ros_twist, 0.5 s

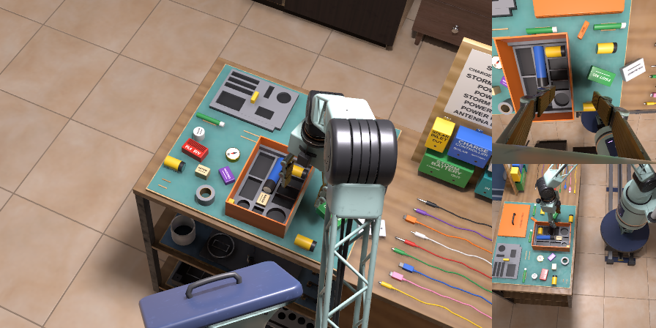R 679 129 941, -10 4 -99, -43 -90 1, 99. Base. Camera -346 174 2612, 54 6 -84, 18 -98 4

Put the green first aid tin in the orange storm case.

twist: {linear: {x: -0.007, y: -0.173, z: -0.084}, angular: {x: -0.05, y: -0.17, z: -0.37}}
gripper: {position: 0.109}
cmd_vel: {linear: {x: 0.000, y: 0.000}, angular: {z: 0.000}}
